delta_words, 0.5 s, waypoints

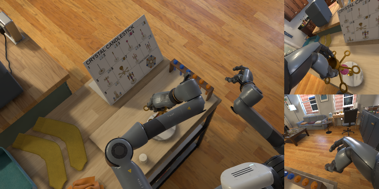R 384 1214 745, -48 72 50, 72 0 69, 29, tips 17 15 124, 26 78 125, 6 43 74, -13 41 66. L 40 1165 561, 2 100 1, 100 -2 -7, 46, tips 17 -15 123, 26 -77 125, 6 -77 125, -13 -40 66. Camera 2229, -3 88 47, 100 4 0

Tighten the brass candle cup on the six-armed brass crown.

R left 1 open 1t500500500i500500500m500500500r500500499 L left 1 up 1 tipnear 1 ccw 3 close 19t501490499i500506499m500506499r500500498
